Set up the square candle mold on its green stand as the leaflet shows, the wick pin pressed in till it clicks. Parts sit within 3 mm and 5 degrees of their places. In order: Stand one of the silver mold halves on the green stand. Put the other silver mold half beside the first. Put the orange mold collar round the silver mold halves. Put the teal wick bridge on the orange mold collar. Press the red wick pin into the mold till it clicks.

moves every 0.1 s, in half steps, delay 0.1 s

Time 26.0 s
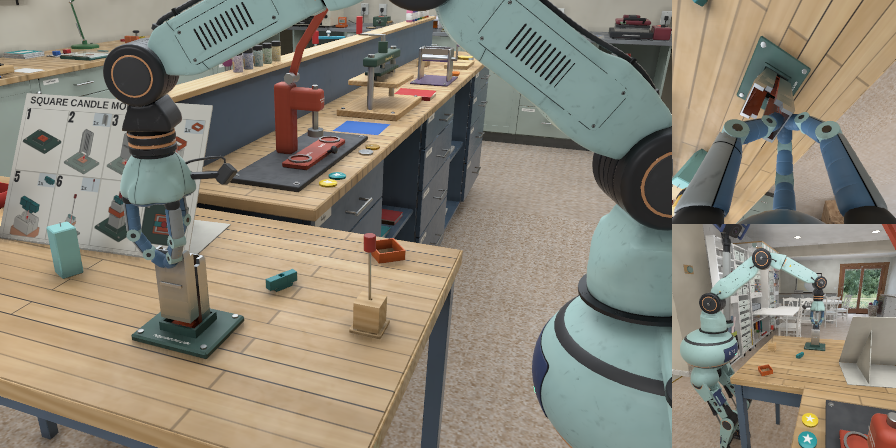C523 R442592439501600501464502407000t500491646i505504645m495504646e522498432

R501514508
R500512502
R500514500
R500514498
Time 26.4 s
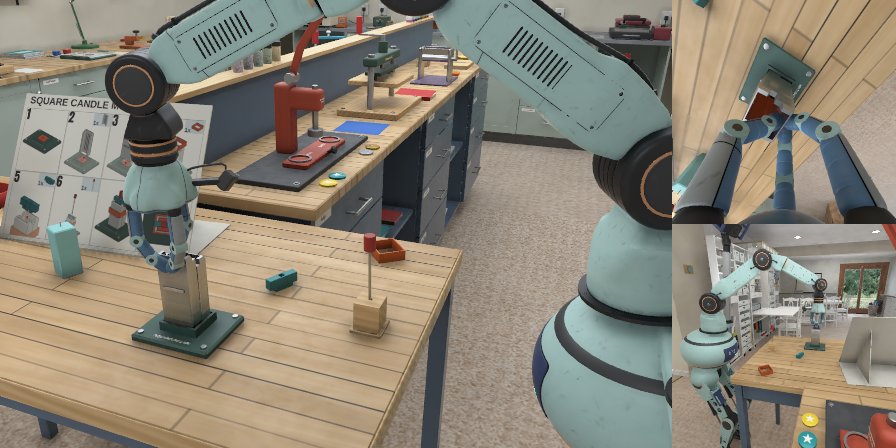C523 R442596440502600502463502407000t500491646i505504645m495504646e521499432

R500514500
R500512500
hold
hold
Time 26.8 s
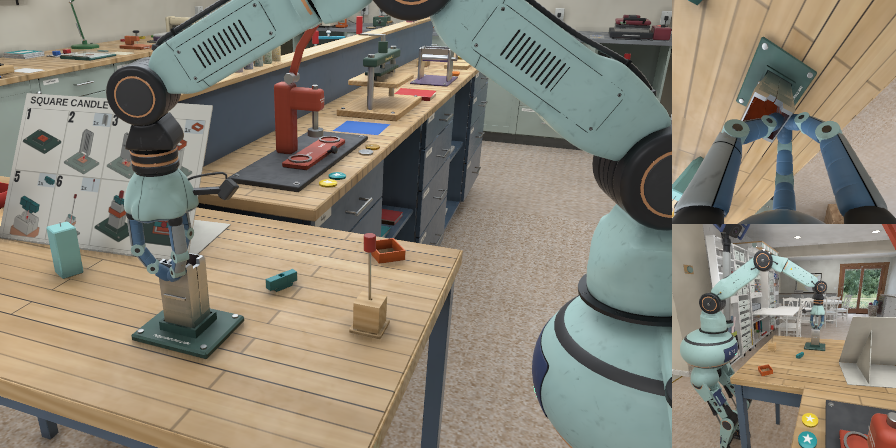C523 R442598439502600502463502407000t500491646i505504645m495504646e520500432

R500502500
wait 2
Rt500514492i483490488m517490488
Rt500501500i499500500m501500500
Rt500498500i502501500m498501500
Rt500496500i503502500m497502500
Rt500493499i506503499m492503499
Rt500492499i506503500m493503500
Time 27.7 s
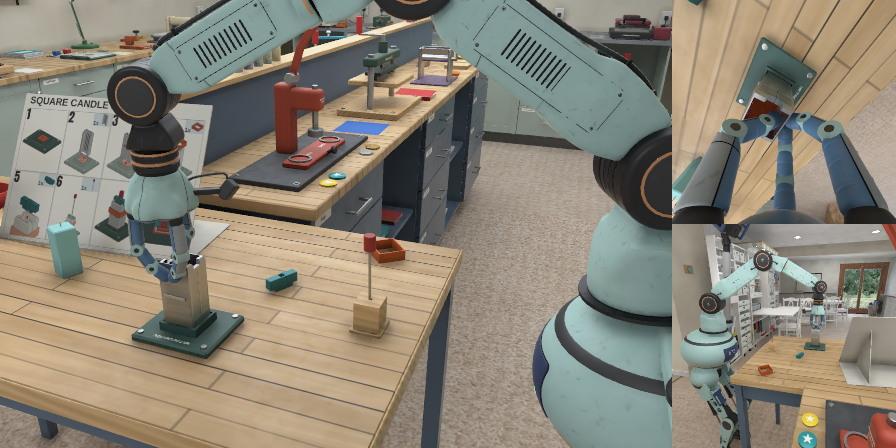C523 R442598439502600502463502407006t500487646i508506646m493506646e520500432

Rt500496500i506502501m494502500
hold
Rt500501501m498501501
hold
